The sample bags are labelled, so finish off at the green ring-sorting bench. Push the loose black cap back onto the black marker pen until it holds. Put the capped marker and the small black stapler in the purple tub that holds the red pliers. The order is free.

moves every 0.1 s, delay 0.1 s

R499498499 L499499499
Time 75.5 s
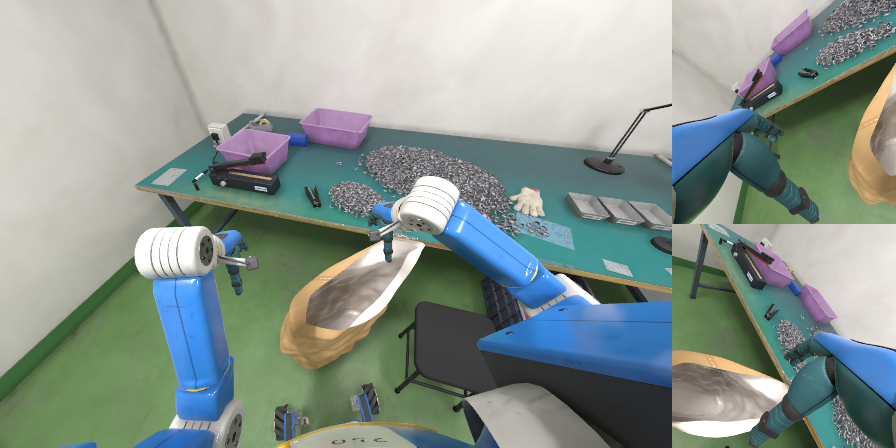C546 R529608342500600500479500598096t515488623i521606624m504606625e603600292 L446612323500600500520500402096t515512623i521394624m504394625e447630251 E488546

E508500
E529501
E559502
E592504
E621505
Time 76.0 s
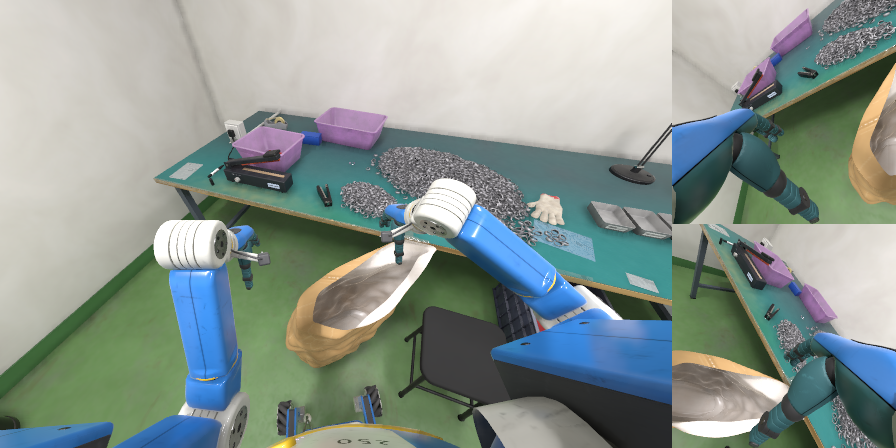C546 R539608339500600500489500599096t515488623i521606624m504606625e608600283 L455612328500600500511500401096t515512623i521394624m504394625e450630256 E494546

E643506
R499499499 E655506
E657506
E648506
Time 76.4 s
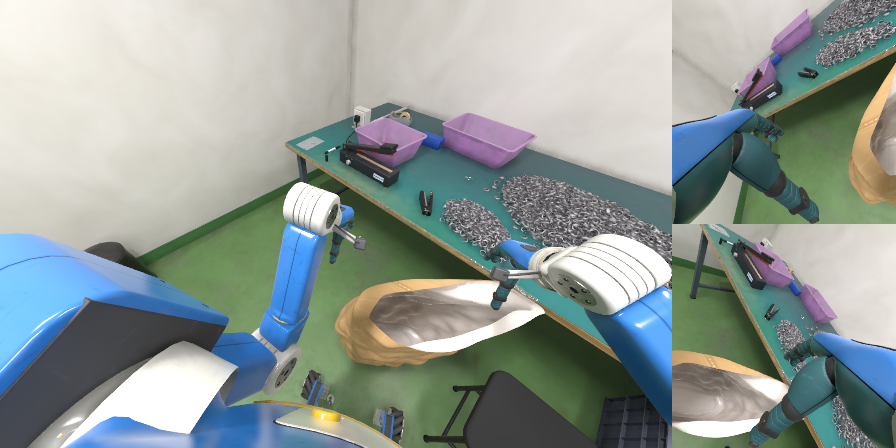C547 R591608303500600500543500590096t515488623i521606624m504606625e620599219 L513611338500600500457500410096t515512623i521394624m504394625e472629280 E526547

E629505
E601504
E567503
hold
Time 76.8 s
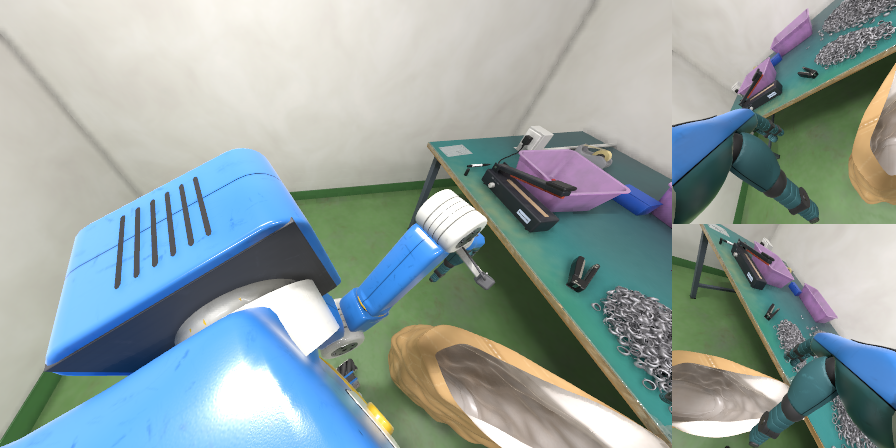C548 R616608242500600500585500552096t515488623i521606624m504606625e595599156 L570611314500600500414500448096t515512623i521394624m504394625e504629288 E559548

hold
hold
hold
hold
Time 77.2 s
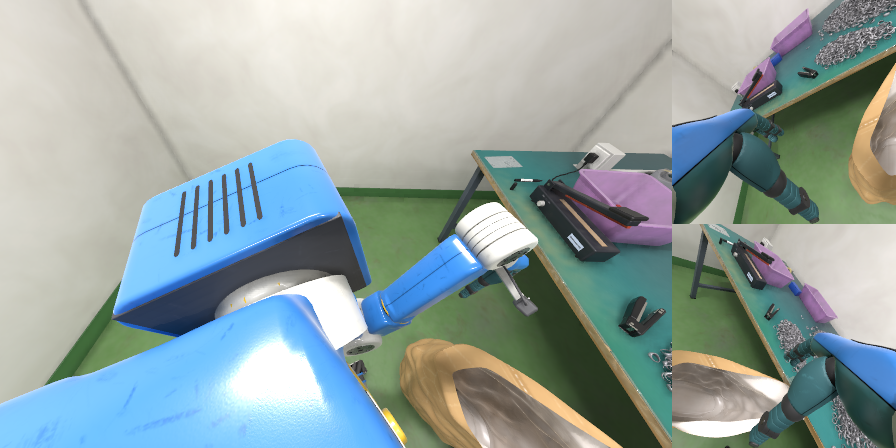C549 R617607228500600500591500541096t515488623i521606624m504606625e585599145 L580611305500600500409500459096t515512623i521394624m504394625e511629288 E566549

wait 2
E491500
E470500
E438500
E404500
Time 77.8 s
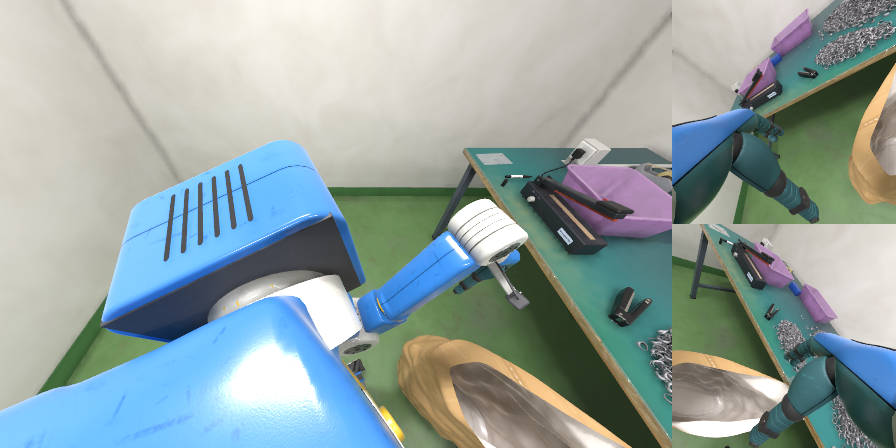C549 R617607235500600500588500547096t515488623i521606624m504606625e590599150 L576611309500600500411500454096t515512623i521394624m504394625e507629288 E562549

E376500
E357500
E350500
E357500
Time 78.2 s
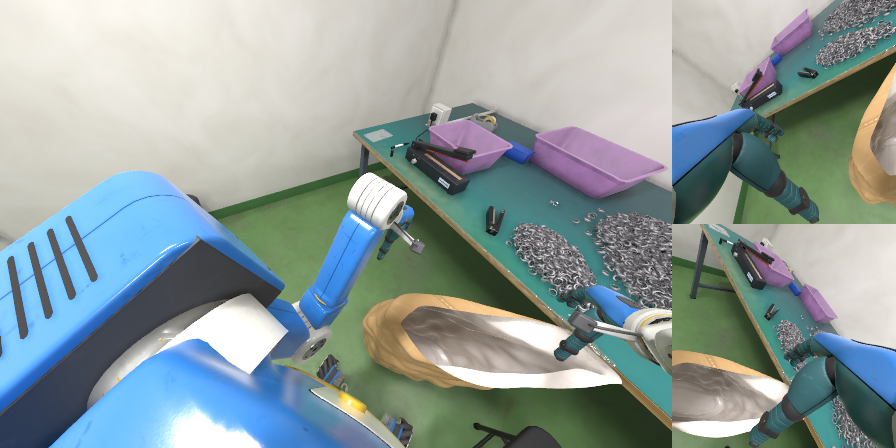C549 R600607291500600500554500584096t515488623i521606624m504606625e618599203 L527611335500600500445500416096t515512623i521394624m504394625e478629284 E533549

E376500
E405500
E441500
hold
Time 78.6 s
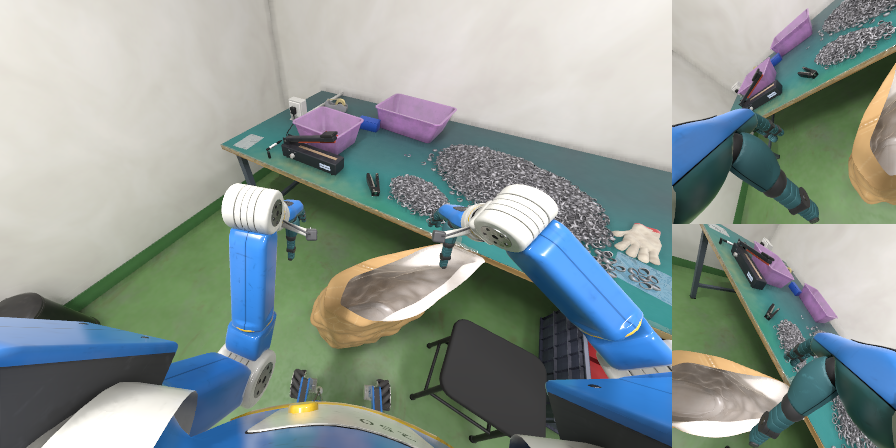C549 R558607331500600500506500600096t515488623i521606624m504606625e616599264 L473611335500600500493500400096t515512623i521394624m504394625e455629266 E504549

hold
hold
hold
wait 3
R499495499e500496500 L499495499e500496500
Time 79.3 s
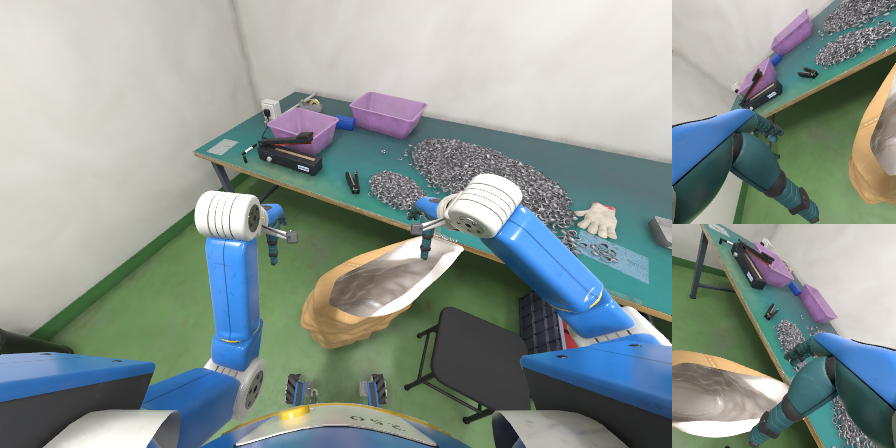C549 R551607334500600500500500600096t515488623i521606624m504606625e613599271 L466611333500600500500500400096t515512623i521394624m504394625e453629262 E500549

R499488499e500489500 L499488499e500489500
R499479499e500481500 L499479499e500481501
R499472498e500476502 L499472498e501476503
R499469498e499475504 L499469498e501474505
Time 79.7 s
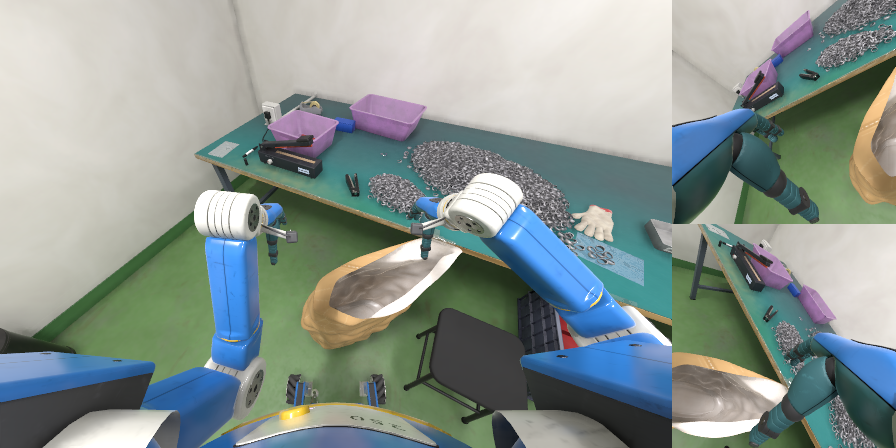C549 R551607334500600500500500600096t515488623i521606624m504606625e613600271 L466610333500600500500500400096t515512623i521394624m504394625e453630263 E500549

R499471499e499475503 L499471499e501475504
R499473500e500476502 L499474500e502476502
R499475499e500477501 L499476499e502477500
R499475499e500477500 L500476499e500477500
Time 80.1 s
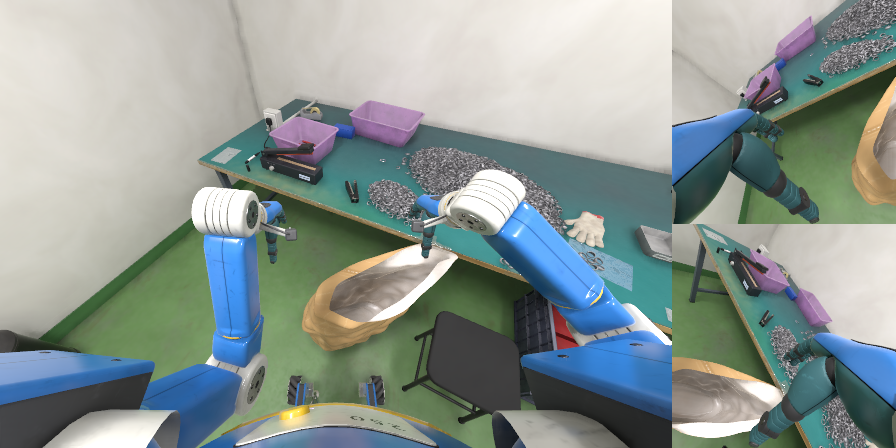C549 R551606334500600500500500600096t515488623i521606624m504606625e613599272 L466609333500600500500500400096t515512623i521394624m504394625e453629264 E500549

R499477499e500477499 L500477498e498477499
R499480499e500478498 L499480499e497478496
R499486499e501483496 L498486499e498483494
hold
